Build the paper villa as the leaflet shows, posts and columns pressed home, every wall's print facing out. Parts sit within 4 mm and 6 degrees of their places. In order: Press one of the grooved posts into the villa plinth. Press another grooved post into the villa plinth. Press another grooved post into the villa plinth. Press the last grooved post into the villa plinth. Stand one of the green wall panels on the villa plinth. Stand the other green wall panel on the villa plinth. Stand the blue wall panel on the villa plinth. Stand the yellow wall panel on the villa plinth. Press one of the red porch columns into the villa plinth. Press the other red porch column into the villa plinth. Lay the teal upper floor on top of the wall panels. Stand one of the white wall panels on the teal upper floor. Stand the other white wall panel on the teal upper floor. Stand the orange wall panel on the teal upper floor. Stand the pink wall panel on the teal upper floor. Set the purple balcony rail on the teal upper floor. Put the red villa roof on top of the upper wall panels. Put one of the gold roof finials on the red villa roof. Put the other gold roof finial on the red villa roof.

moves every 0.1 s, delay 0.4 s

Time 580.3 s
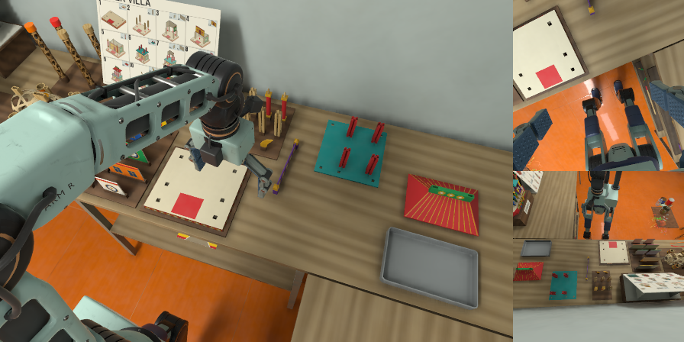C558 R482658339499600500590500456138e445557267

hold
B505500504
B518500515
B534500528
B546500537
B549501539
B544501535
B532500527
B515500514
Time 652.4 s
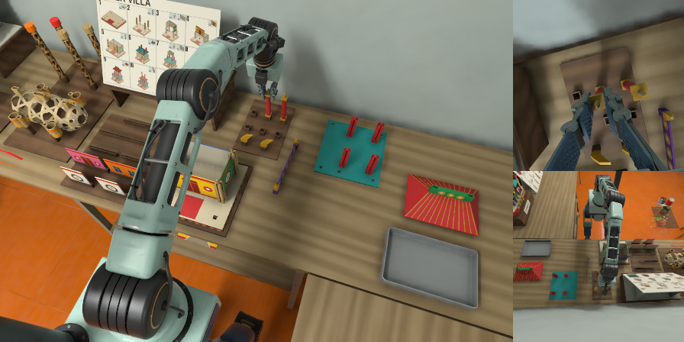C558 R503707451506598519596500471018e466614359

R461476458498519500500
R460478457498522500500e458465469
R459477457499524500500
R459477458499526500500
R460477458499527500500
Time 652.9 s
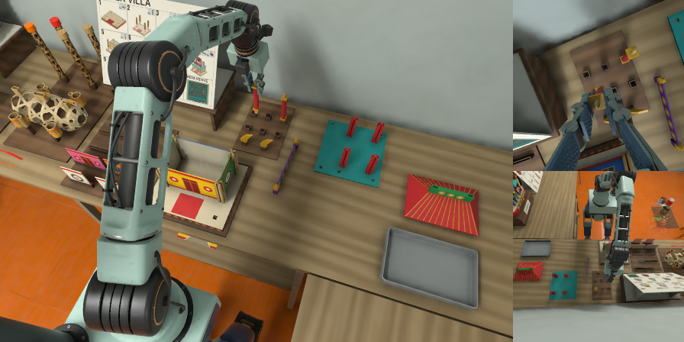C558 R488689437509598519588501453018e450587346

R460478457498527500500
R459481456498528500500
R458486456499529500500
R457491456499529500500
R458494456499529500500
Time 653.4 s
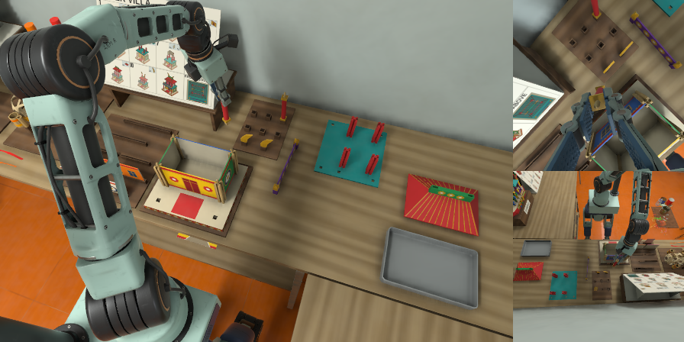C558 R465676415516598513557501418018e430572326

R457496455499527500500
R456496455499525500500
R458503457499523500500e490496476
R463516461499519500500e487500483
R469533469499513500500e482505494
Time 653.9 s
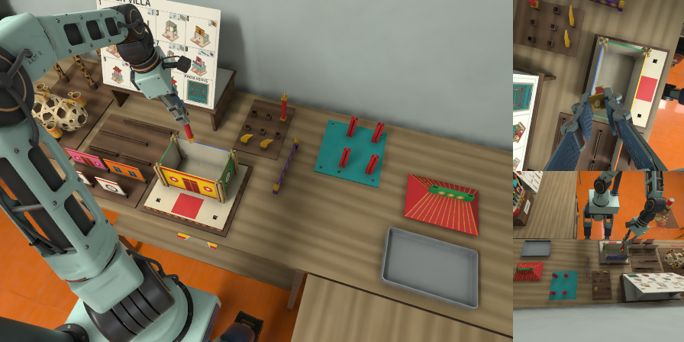C558 R442670391520598503508501400018e421565308

R478548478499508501500e476511507
R486555485499505501500
R491552490500503501500
R494541493501502501500
R496528496
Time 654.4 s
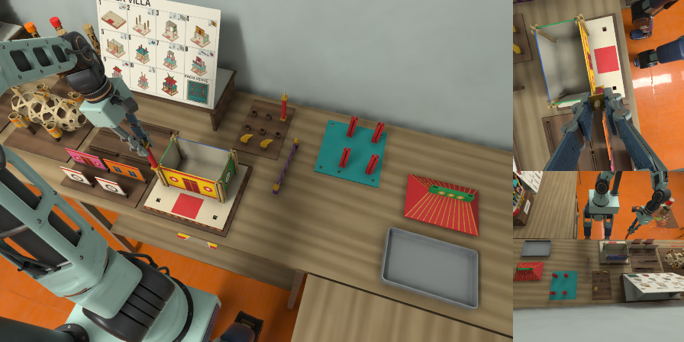C558 R421680371520598495474500403018e412566302

R498516499
R500506500500500500500
hold
hold
hold
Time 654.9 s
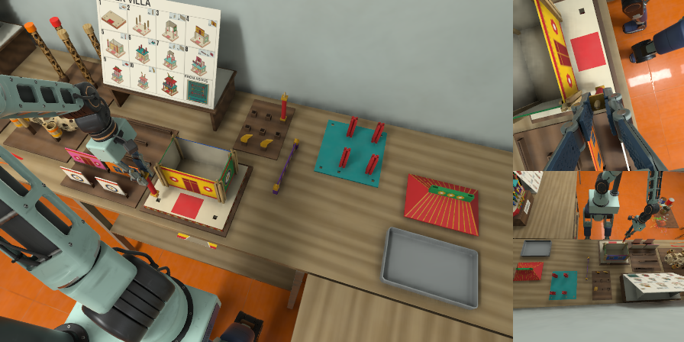C558 R417702367519598494470500405018e403573309

R500503500
R499507501499500501500
R499511501
R500512501
R500513500
R500513499
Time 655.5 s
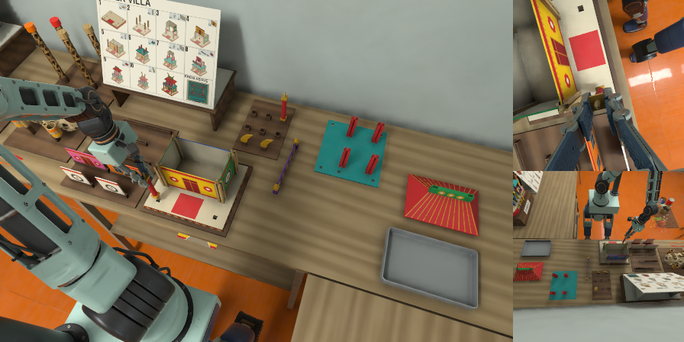C558 R417704367519598493470500405018e403574310

R500512500
R500511500
R500511500
hold
R500508500
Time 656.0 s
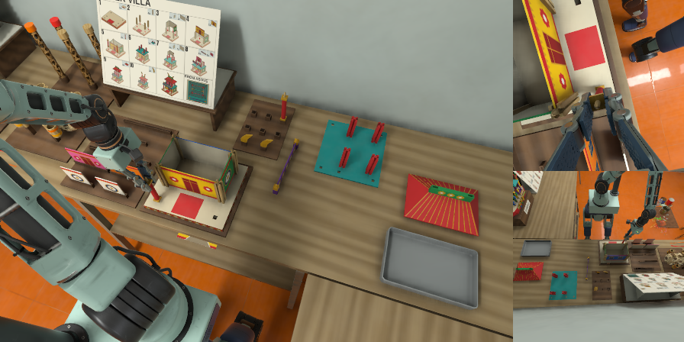C558 R417711368519598493470499405018e401577314

R500504500
R500503500
R500503500500500500500
hold
hold
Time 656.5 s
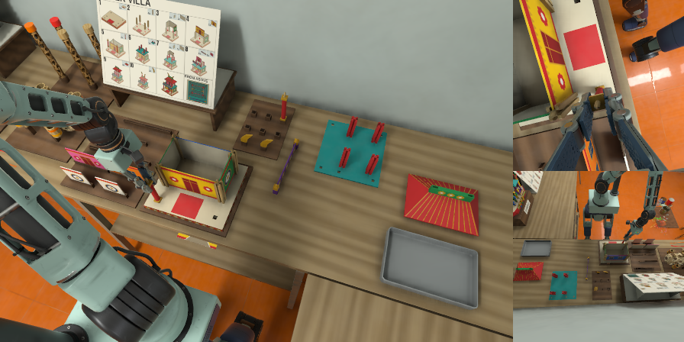C558 R417711368519598493469499405018e400577314

R500500500
hold
hold
hold
R500500500500500500518
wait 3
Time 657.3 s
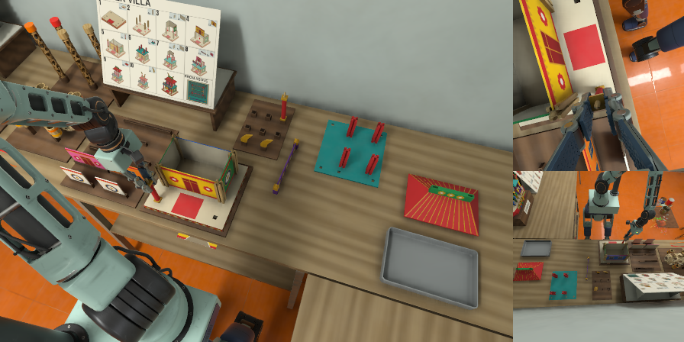C558 R417711368519598493469499405018e400577314

R500497500
R500488500
R500475500
R501458501
R507450506500498500500
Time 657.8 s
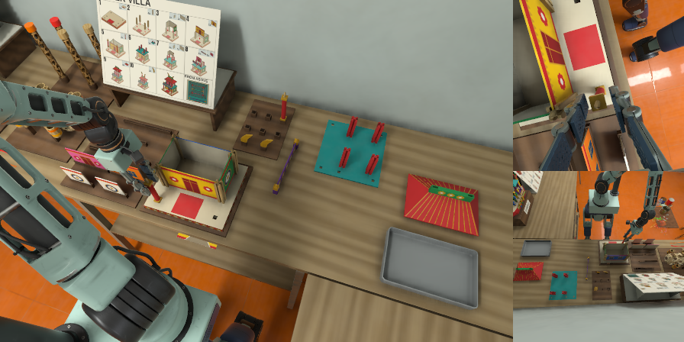C558 R417711368519598493469499405036e401577314

R522458519500494499500
R536473531499489498500
R545488539499484498500
R548497541499480498500
R549499542500478498500
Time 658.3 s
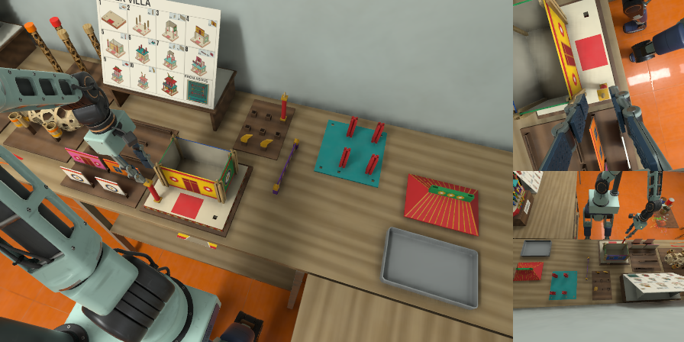C558 R421690371519598495474500404036e410568306

R549499543501476498500
R549499542501474498500
R549499542501473498500
R548499542502472498500
R549499542502471498500
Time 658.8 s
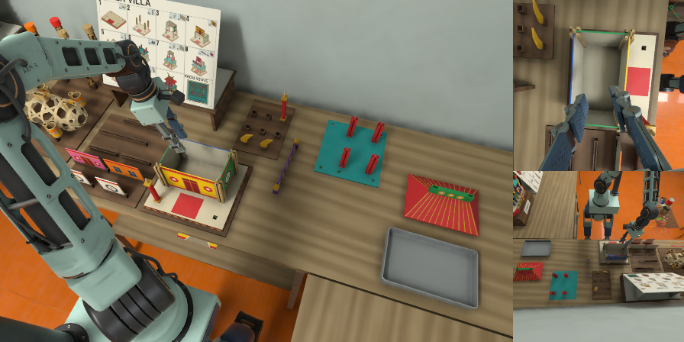C558 R448687392522597501511499401036e419570319

R548499542502472499500
R548499543502472499500
R548500542502473499500
R549499542503474499500
R549499542503476499500
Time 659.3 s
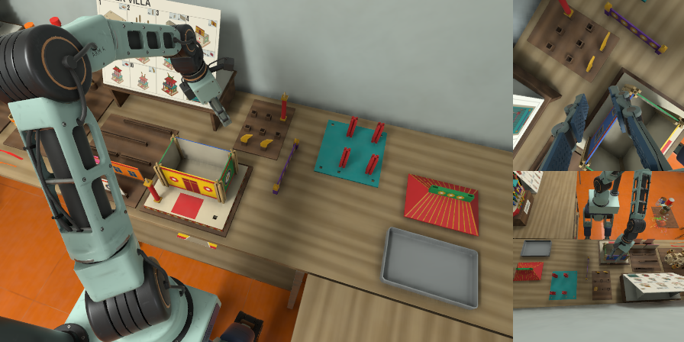C558 R475686414521597514560499420036e436575333

R548499542502478500500
R547501543502481500500
R542510537502485500500
R527531524502491500500
R512545513502496500500
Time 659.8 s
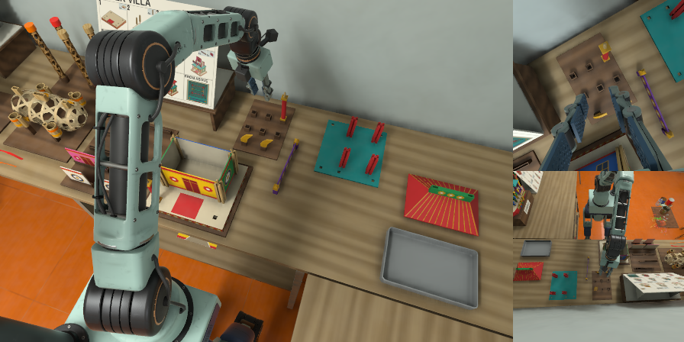C558 R502686436513596524589500455036e460586344

R502546506
R500537502
R498526500
R498515500
R499507500
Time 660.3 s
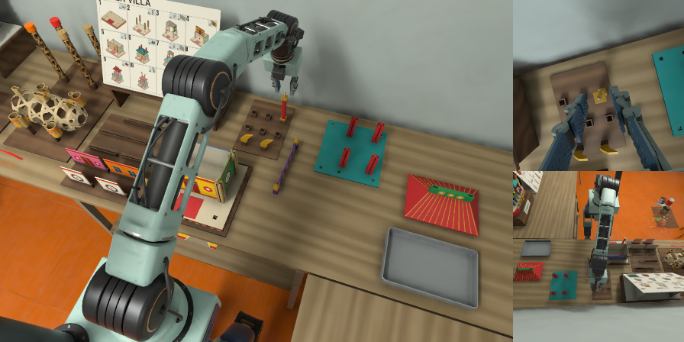C558 R516702447508596528595500470036e474605353

hold
hold
R499500500500500500464
hold
hold
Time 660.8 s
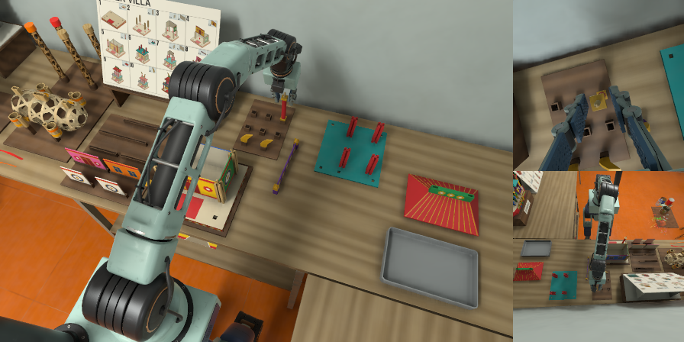C558 R516710447509596528595500470036e475608355

hold
hold
hold
hold
hold
R500499500
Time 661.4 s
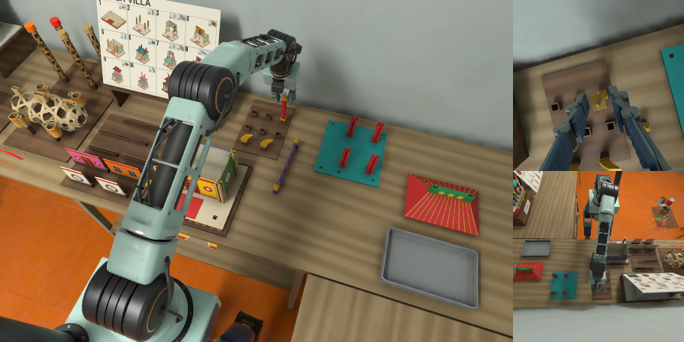C558 R516710447509596528595500470022e475608355

R500486499
R499470498e492484494
R492461485500504500500e483467486
R483461469500510500500e475452476
R477466456500516499500
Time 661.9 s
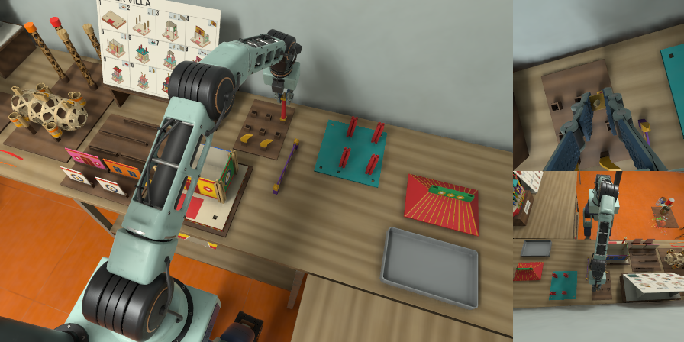C558 R516709447509596528595500470018e474607354

R474472450499520500500
R473477448499523500500
R473478447498526500500
R472478446498529500500
R473478447499530500500
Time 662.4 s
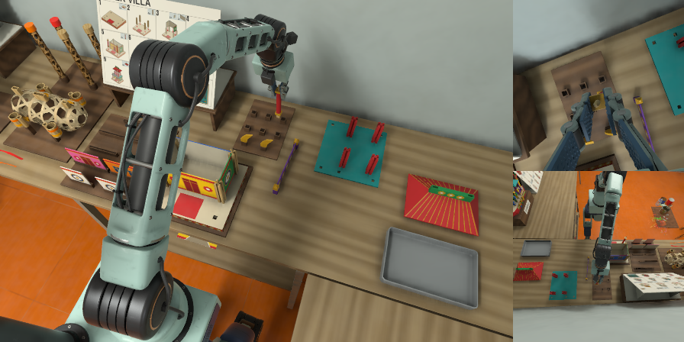C558 R508690433514595528589500453018e459583341

R473477447499531500500
R473477447498531500500
R472482447498531500500
R472487445499532500500
R472490444499531500500
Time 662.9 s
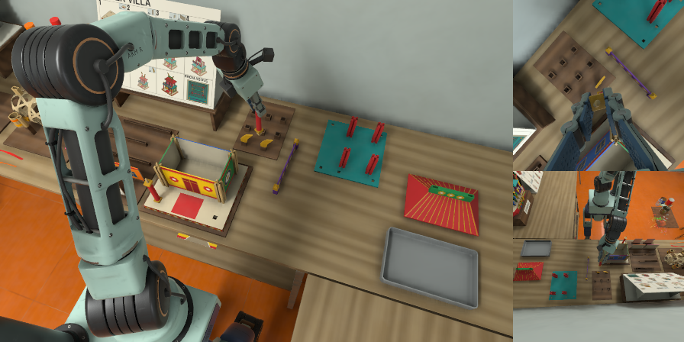C558 R492678405526595518554501416018e438567321

R471493444498528500500
R473505447498525500500
R476520452499521500500
R481538464499514500500
R487551477499508500500e470509522
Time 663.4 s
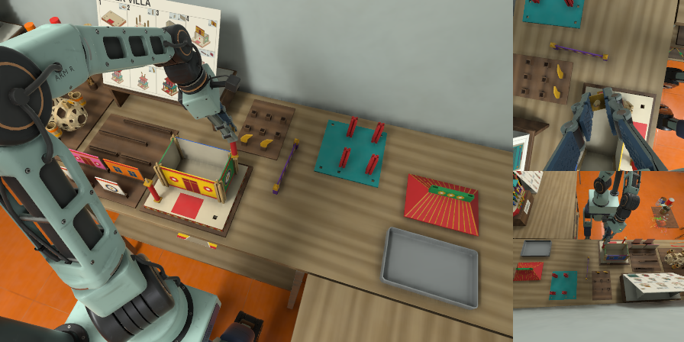C558 R475669375530595501500501400018e435559299

R491555485499505500500
R493550488500503501500
R496538491501502501500
R498525496501501501500
R499513499
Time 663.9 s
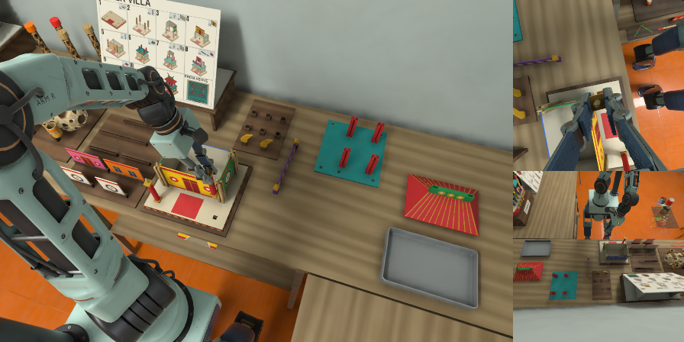C558 R464687356530595490472499404018e426561303

hold
R500500500
hold
hold
R500502501
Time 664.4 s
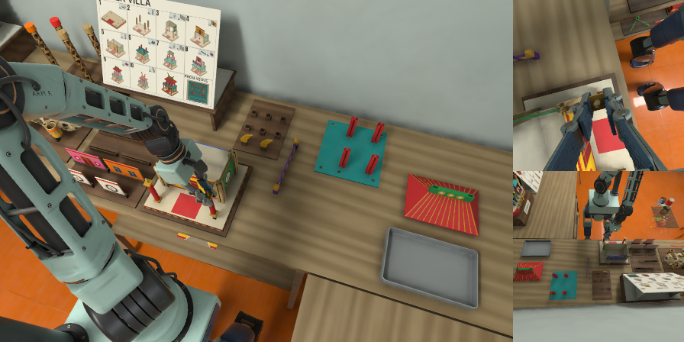C558 R462703353529595490469499405018e421566312

R500506501501500501500
R500510501
R500512499
R500513500
R500513500
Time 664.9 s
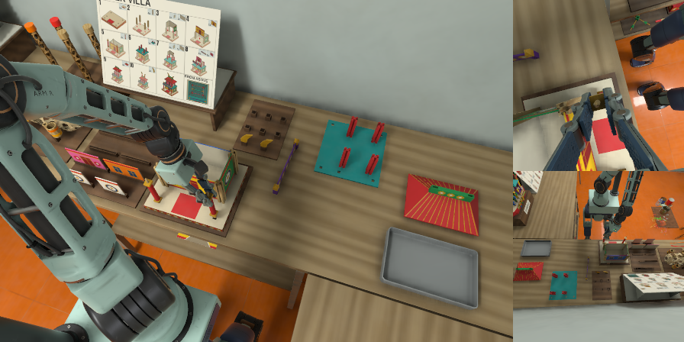C558 R462704353529595491469500405018e421566313

R500513500
R500511500
R500510500
R500512500
R500508500
